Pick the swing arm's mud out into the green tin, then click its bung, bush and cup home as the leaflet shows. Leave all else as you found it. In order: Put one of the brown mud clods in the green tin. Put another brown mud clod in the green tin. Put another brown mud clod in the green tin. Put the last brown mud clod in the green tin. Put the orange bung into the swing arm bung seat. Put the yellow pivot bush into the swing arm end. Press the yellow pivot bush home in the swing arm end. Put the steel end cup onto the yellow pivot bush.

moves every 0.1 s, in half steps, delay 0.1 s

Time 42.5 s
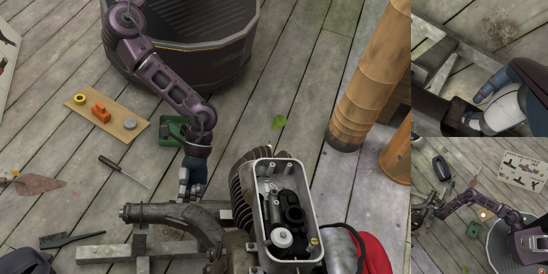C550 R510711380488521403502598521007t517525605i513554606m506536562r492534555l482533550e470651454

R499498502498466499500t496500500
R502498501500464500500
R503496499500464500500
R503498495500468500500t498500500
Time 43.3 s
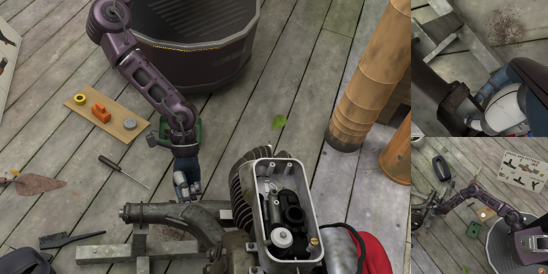C550 R513710377522521405496598520007t512525605i513554606m506536562r492534555l482533550e465649455

R511500501
R508498502
R505498503t499500499
Rt498500499
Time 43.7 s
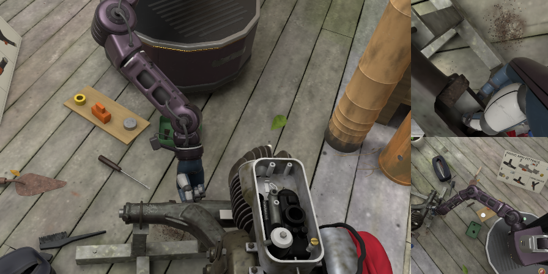C550 R514710377522521405496598520007t515525605i513554606m506536562r492534555l482533550e466649455

R502498505t497499499
R501498512t496499500
R500498513t496499500
R500498513
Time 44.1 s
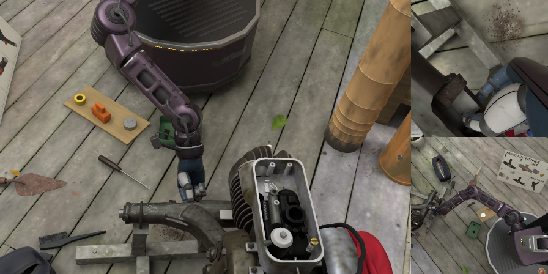C550 R514710378522521405496598521007t514525604i513554606m506536562r492534555l482533550e464649455

R501498512t496500500
R500498509t495500500
R497498505
R493498501
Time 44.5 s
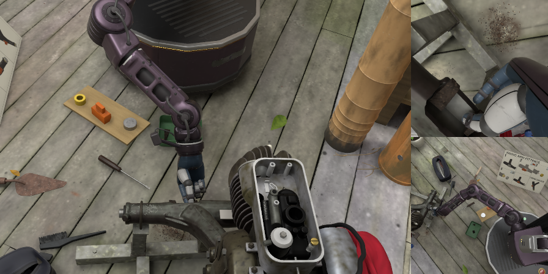C550 R514710380522521405496598521007t513525604i513554606m506536562r492534555l482533550e463648455

R489498499
R486498502
R488498516499510502500t500501500
R491494531500520500500t502500500
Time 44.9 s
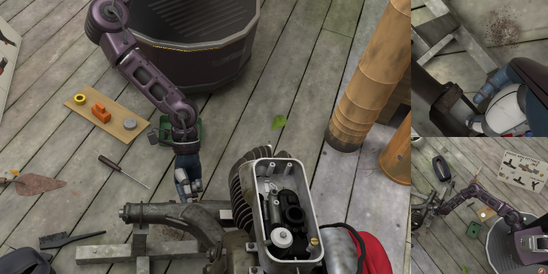C550 R512710381521521405496598521007t510525604i513554606m506536562r492534555l482533550e461648456

R498484541500520500500t503500500
R505474540
R511468532500500500500
R510470521500492500500
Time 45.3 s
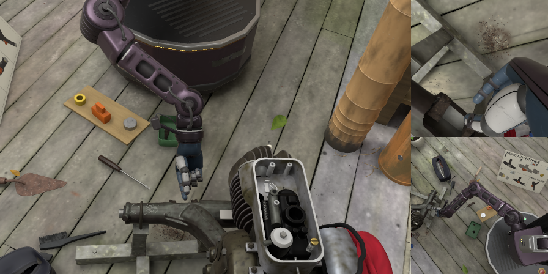C550 R512706389512521403498598521007t512525604i513554606m506536562r492534555l482533550e458647456

R506480510500492500500
hold
R502498501
hold
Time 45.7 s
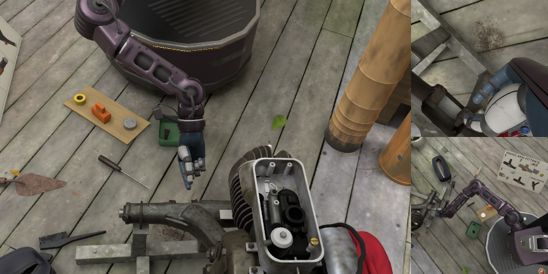C550 R513704391515521403497598521007t512525604i513554606m506536562r492534555l482533550e456645457

Rt500497500i500503499
R501500498502502492500
R501500498503506484500t500497500i500503500
R503500499506510474500
R503500499509510469500
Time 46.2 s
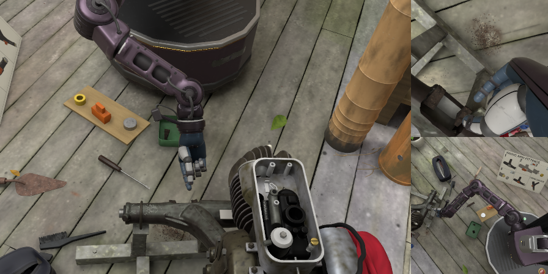C550 R513704390514522403505597523012t512522604i513557605m506536562r492534555l482533550e455646457

R504500497510512467500
R502502496509512464500
R504500497509512464500
R503500499509512464500
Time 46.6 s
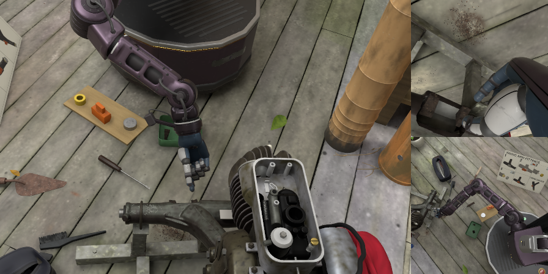C550 R514705390511526404535589528012t512522604i513557606m506536562r492534555l482533550e452646458

R503500499509512464500
R502502496509512464500
R504502497511512465500
R503502499511512465500
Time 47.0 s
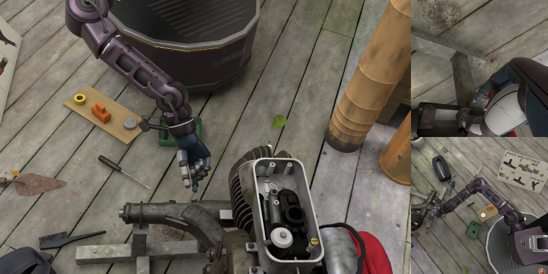C550 R514705389510529405557577529012t512522604i513557606m506536562r492534555l482533550e450647460

R503500499509512464500
R502500496509512464500
R502500496511512465500
R503500499509512464500
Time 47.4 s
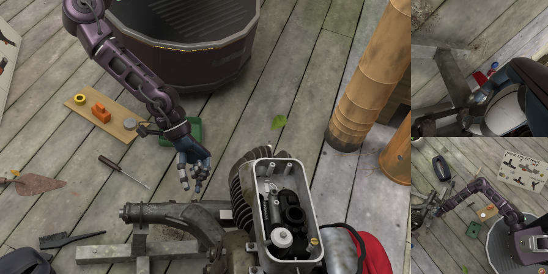C550 R515706389509535407579554528012t512522604i513557606m506536562r492534555l482533550e448649461

R503500499509514464500
R504502497509512464500
R504502497509512464500
R502502496509512464500
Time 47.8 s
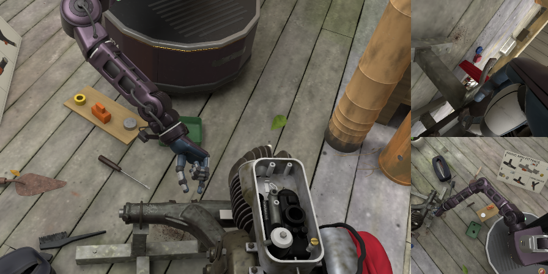C550 R516706388510538408591533524012t512522604i513557606m506536562r492534555l482533550e446653464

R503502499509512464500
R504500497508512466500
R501502489507510472500
R503504484505508480500
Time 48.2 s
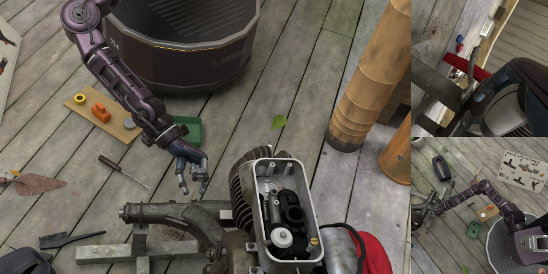C550 R516707387512541410598507516012t512522604i513557606m506536562r492534555l482533550e446659467

R503504477504504488500
R503504477
R500500482
hold
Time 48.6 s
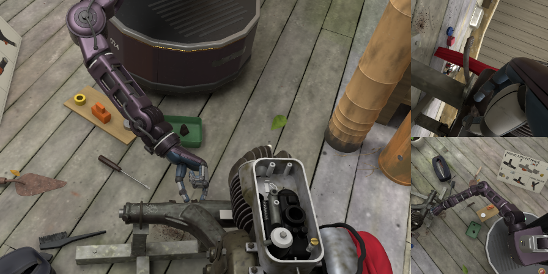C550 R516708383513543410599499514012t512522604i513557606m506536562r492534555l482533550e450658464

hold
hold
Rt500504500i500494500
hold
Rt500504500i500494500
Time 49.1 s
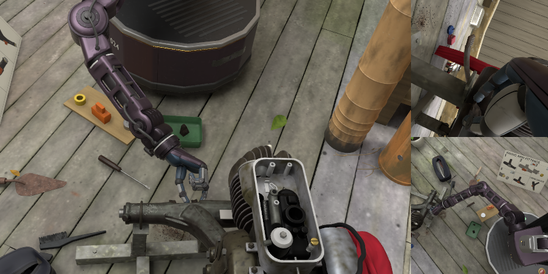C550 R516708383513543410599500514007t512525604i513553606m506536562r492534555l482533550e450658464

Rt500504500i501493499
hold
Rt500503500i501494500
Ri500497499
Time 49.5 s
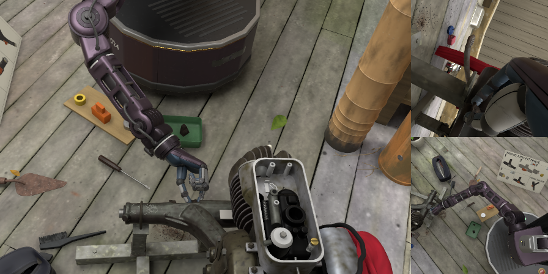C550 R516708383513543410599500514003t513527605i513549606m506536562r492534555l482533550e450658464

R500498500t501507498i501493497m500500499r500500498l501500499
Rt501512496i502489495m500500497l501500498
Rr500500497
Rt500508498i501492498m500500497l501500498
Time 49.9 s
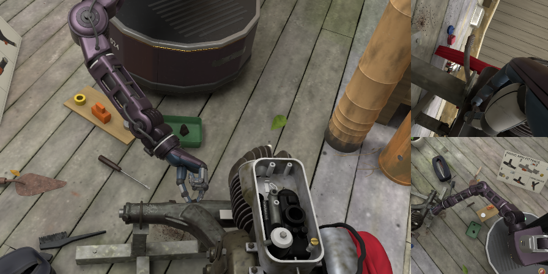C550 R516708382513543410599500514002t513528604i514548605m506536560r492534553l482533548e450658464

Rt501505499i501495499m500500497r500500498l500500498
Rr500500498l500500498
Rt501506498m500500498
Rm500501498r500501498l500501499
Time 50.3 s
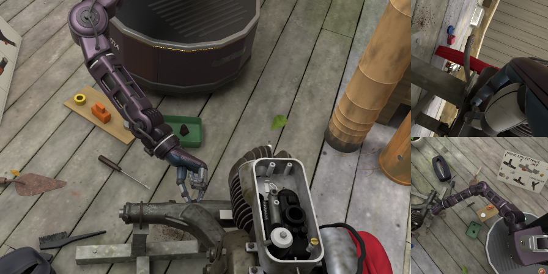C550 R516708382513543410599500514003t513527604i514548606m506536556r492534551l482533546e450658464

Ri500495498m500501499
R499498506
R499498515
R497498525
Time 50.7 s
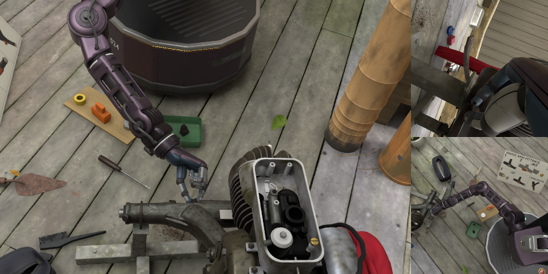C550 R516708385513543410599500514003t513527604i513549605m506537556r492534550l482534545e449659465

R496496536
R495494538
R495496533
R497496525
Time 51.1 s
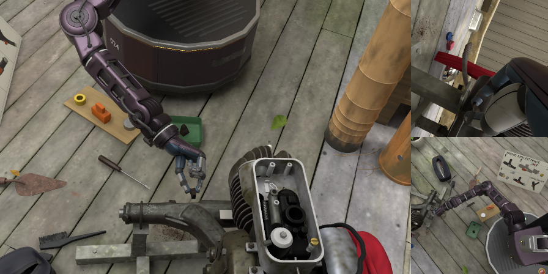C550 R515707391513543410599500514003t513527604i513549605m506537556r492534550l482534545e443663471

hold
hold
hold
R498508521502496501500
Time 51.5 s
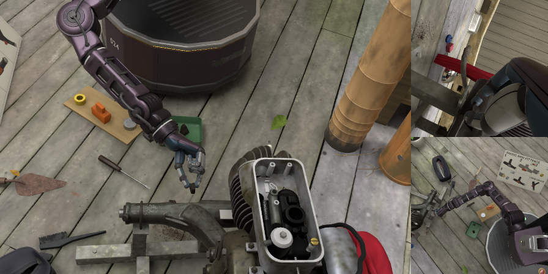C550 R515707392513543410599500514003t513527604i513549605m506537556r492534550l482534545e442664472

R498518544506490505500
R498528568510482507500
R499534584514478507500
R499538593516476508500
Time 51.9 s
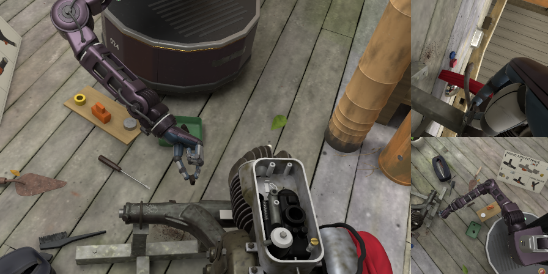C550 R515712405521549415597502525003t513527604i513549605m506537556r492534550l482534545e437660474

R497540597516474508500t500507499i501492498
R497540597516474508500t500508498i501491497m500500499r500501499l500501499
R497538597516474508500t501509498i502490497m500500498r500501498
R499538598516474508500t501511496i502489496l500501498
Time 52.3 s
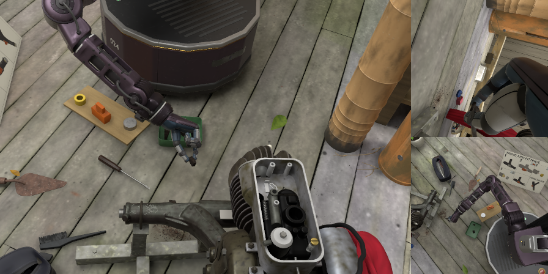C550 R515721426532559426590504543003t512527604i513548605m506537555r492535549l482535544e433654474

R498540599516474508500t501512496i502488496m500500498r500501498
R499540598516474508500
R497540597516476508500
R499540598516476508500
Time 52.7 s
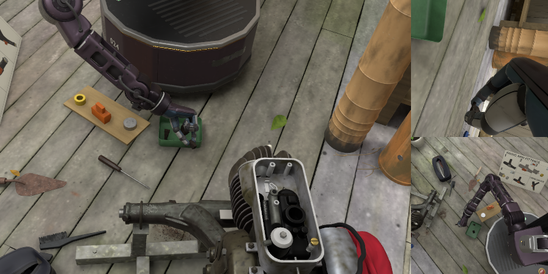C550 R514730446540569440581503559002t512528604i513548606m506537553r492536547l482535543e433651472

R499542598518474509500t502510497i502490496
R499546589515476510500t502511497i502489496
R500550578513478509500i502488495
R500560554509486504500t501510497i502490496
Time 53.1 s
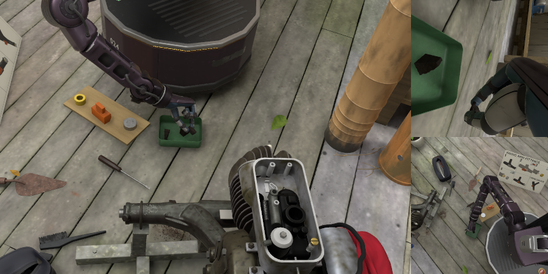C550 R514740465545577455570501572002t513528604i514548606m506537553r492536547l482535543e437654470

R499564529505492503500t501506498i501494498
R500560513t500505499i500496499m500500501r500500501
R501548503t500506498i500494498l500500501
R500526500t500505498i500494498
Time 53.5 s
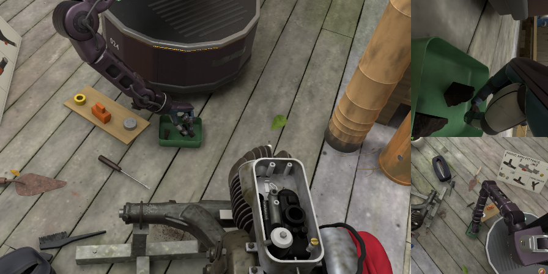C550 R515753469546579459567500574003t513527604i513549606m506537554r492536548l482535543e442662471

Rt501505499i501494498m500500502r500499501l501499501
R500500500r500499501l501499501
hold
Rt500504499i500496499
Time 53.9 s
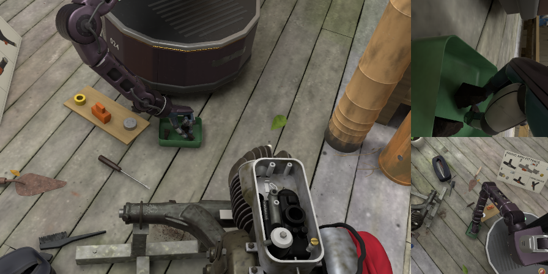C550 R514753469546579459567500574003t513527605i513548605m506537555r492535549l482534544e442663471

Rt500502500i500499500
Rt500499500i500501500m500500499
Rt500497500i500503500
Rt500495499i500505499
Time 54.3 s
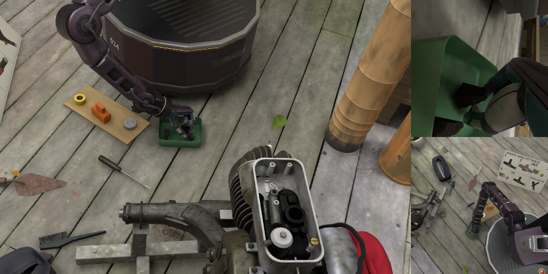C550 R514753469546579459567500574005t513525605i513550606m506537555r492535549l482534545e442663471

Rt500493500i499508500m500499503r500500502l500500501
Rt500497500r500498503
Rr500498503l500498503
R500496500t500501500i500501500m499500502r500499503
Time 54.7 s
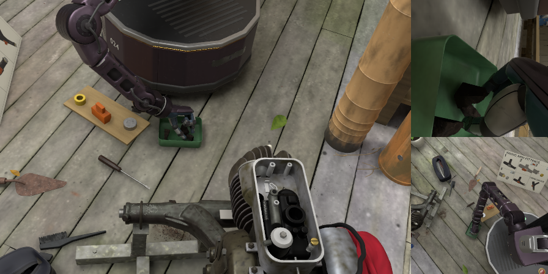C550 R514753469546579459567500574013t513521604i512557606m506536558r492533552l482533547e442663471

R499476502l500499502
R496452498m500500502r500500502l500500501
R493432479496506498500m500500502l500500501
R493424456491514496500r500500501l500500501
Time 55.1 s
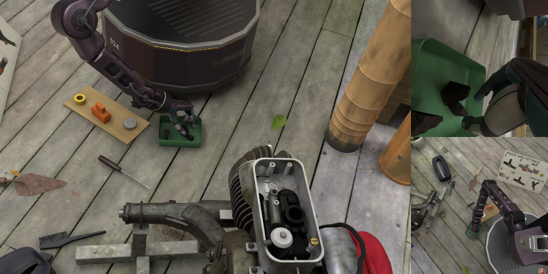C550 R513742466545578456569501572013t513521604i513558606m505536560r492533554l482532548e438656471

R489434432487522494500m500500502r500501501
R489448414486526493500m500500502l500500501
R489456405484528492500
R490458403484528492500
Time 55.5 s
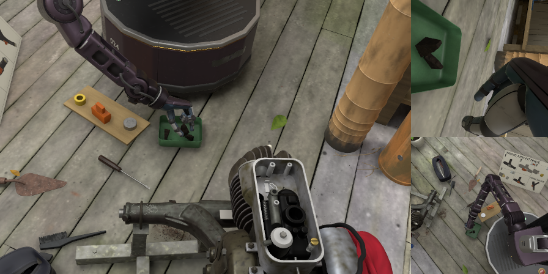C550 R511732451540571442580503560013t513521604i513558606m505536562r492534555l482532549e432651474

R488458403484528492500
R488458403482528491500
R488458403481530493500
R490458403483530494500
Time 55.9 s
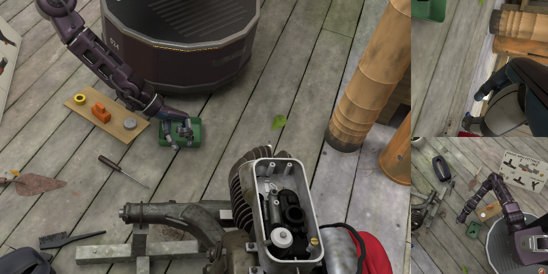C550 R508723430530561427591504541013t513521604i513558606m505536562r492534555l482532549e429653477

R490458403484530492500
R491458402482528491500
R491458402481528493500
R491458404483528494500
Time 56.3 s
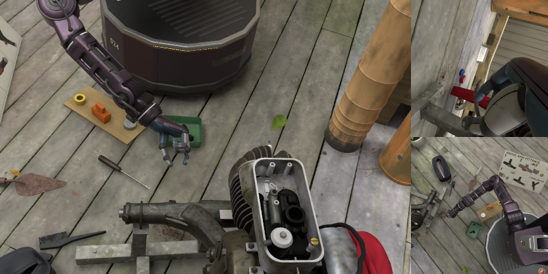C550 R505712406515549414598503519013t513521604i513558606m505536562r492534555l482532549e431659479

R492462403486528493500
R495470406487524494500
R502484419491514496500
R507496436
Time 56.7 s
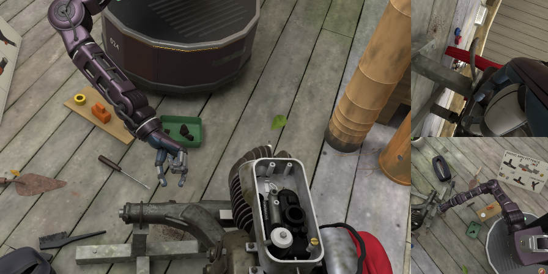C550 R504707389505543410600500505013t513521604i513558606m505536562r492534555l482532549e439664475

R505500453
R501502467
R500500482
hold
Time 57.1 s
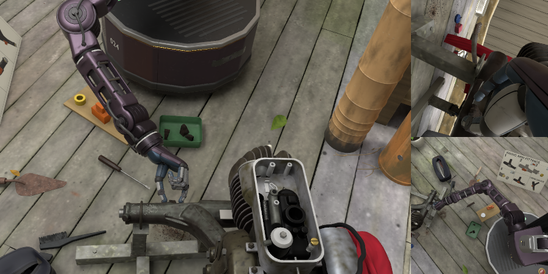C550 R504708382505542410600500505013t513521604i513557606m505536562r492534555l482532549e444659468

hold
R499500502
Rt500505500i500494500
hold
Rt500505500i501494500
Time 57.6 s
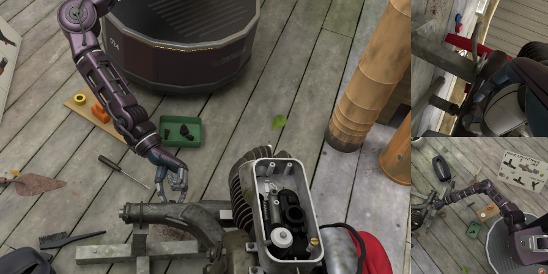C550 R504708382505543410600500505008t513524605i513554606m505536562r492534555l482532549e444659468

Rt500504500i501493500
Rt500504500i501494500
Rt500501500i500497499
Rt500505498i500494497l501501500
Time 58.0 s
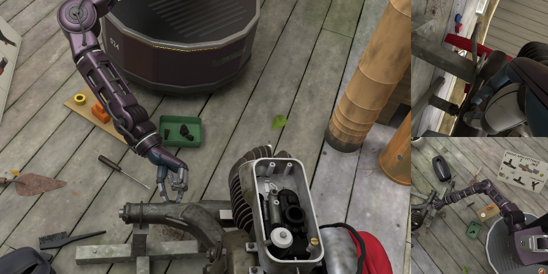C550 R504708382505543410600500505004t513526605i513550606m505536562r492534555l482532549e444659468

Rt501509497i502490496m500500498r500500498l501501499
Rt501513496i502487496m500500497l501500498
Ri502488496r500500497l500500498
Rm500500497l500500498
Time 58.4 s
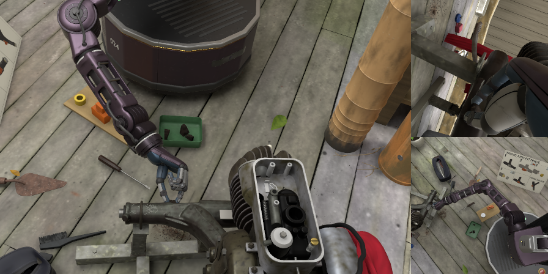C550 R504708382505543410600500505002t513528604i513549606m505536560r492534553l483533548e444659468

Rm500500497r500500498l500500498
Rr500500498
Rm500500497r499500498l501501498
hold
R502498510m500500498r500500498l500501498
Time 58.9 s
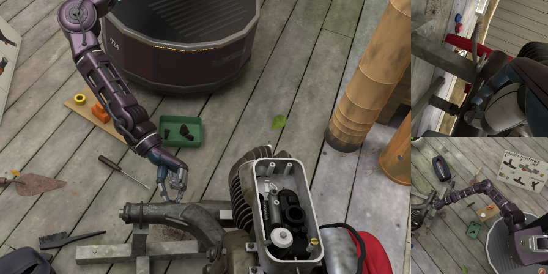C550 R504708382505543410600500505002t513528604i513549606m506537556r492534550l483534545e444659468

R503496521m500500498r500501498
R502496532
R502496537
R502496537m500501499r500501499l500501499
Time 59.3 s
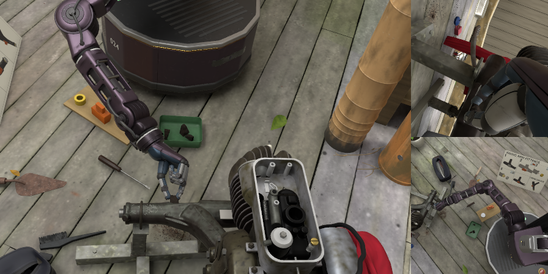C550 R505707387505543410600500505002t513528604i513549606m506537554r492535548l482534544e440664473

R501496530
R500496518
hold
hold
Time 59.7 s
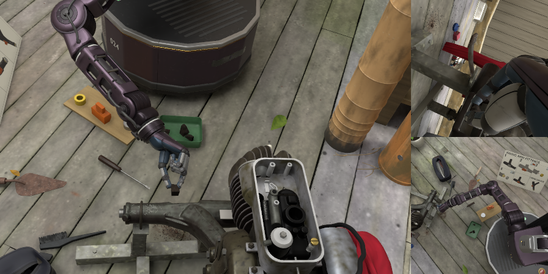C550 R505707392505542410600500505003t513528604i513549606m506538553r492535548l482535543e438666477

hold
R503508521505498503500
R504516546512494504500
R504524569518490504500
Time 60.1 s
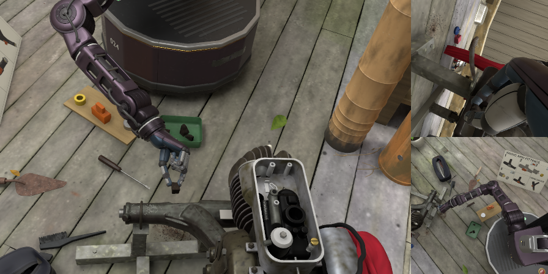C550 R505709398507548412600501508003t513528604i513549606m506538553r492536548l482535543e436666478

R504532582522486506500
R505536594525484508500
R506536597527484509500
R508536597528484507500
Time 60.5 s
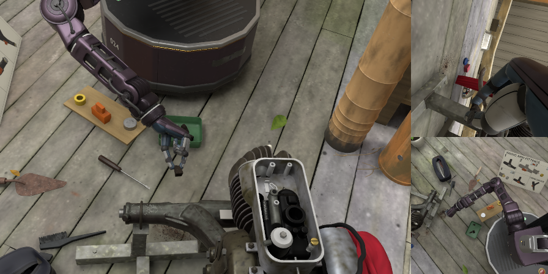C550 R506716415512561422598504518003t513528604i513549606m506538553r492536548l482535543e430661481

R508538597528484507500
R508538597528484507500
R508536597528486507500
R506536597528486507500
